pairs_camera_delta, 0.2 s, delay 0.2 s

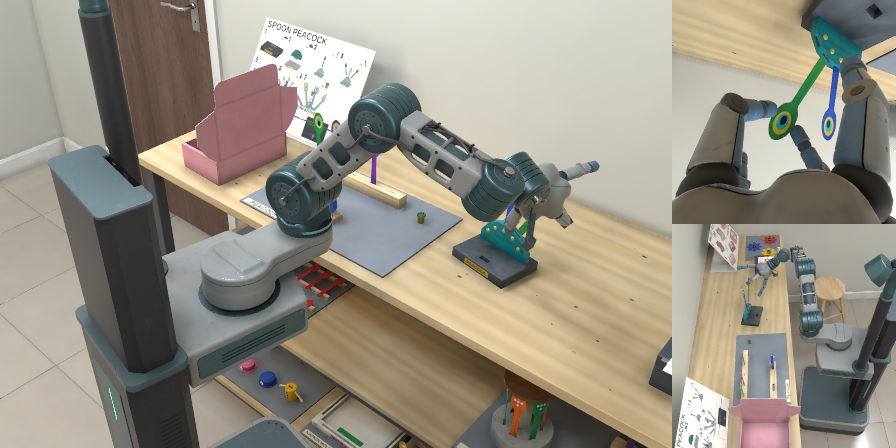R 418 -49 1428, 44 9 89, -52 -79 33, 31, tips 0 -25 156, 98 0 156, 0 25 157, -100 0 155. Base. Camera 973, -1 -83 -56

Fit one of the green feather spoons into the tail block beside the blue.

position x=+1 y=-1 z=+2 rotation rx=+0.0 ry=+0.4 rz=-0.1 grip=-15 thumb thumb_x=+0 thumb_y=+4 thumb_z=-2 index index_x=+0 index_y=+0 index_z=+0 middle middle_x=+0 middle_y=-8 middle_z=-3 ring ring_x=+0 ring_y=+0 ring_z=+0 | base forward=+0 left=+0 turn_left=+0.0
